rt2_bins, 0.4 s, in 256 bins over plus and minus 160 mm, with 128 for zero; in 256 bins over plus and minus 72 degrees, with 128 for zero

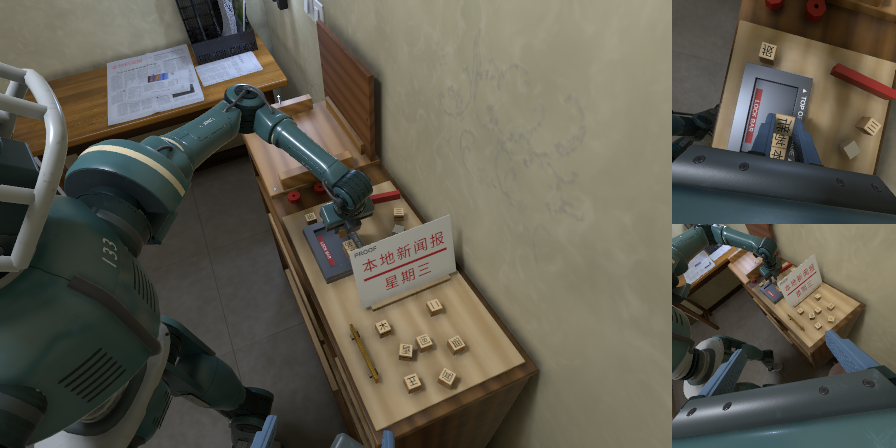R 429 -96 1230, -10 76 -64, 99 5 -10, 110. L 332 453 926, -22 33 -92, 85 53 -1, 25. Base. Camera 497 -215 1697, -18 65 -74, 98 17 -8

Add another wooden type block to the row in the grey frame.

0 128 128 128 128 128 128 0 128 129 118 129 127 128 255 128 128 128
